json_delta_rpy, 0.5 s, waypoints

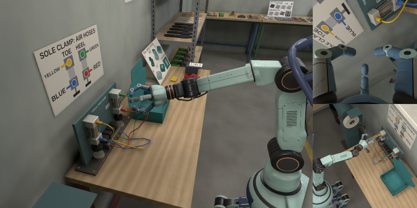R 616 108 352, 90 40 -19, -44 79 -42, 44, tips 0 -30 133, 26 15 133, -26 15 133. Base. Camera 311 755 810, 24 -80 -55, -96 -29 1

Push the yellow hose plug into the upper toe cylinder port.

{"done": true}
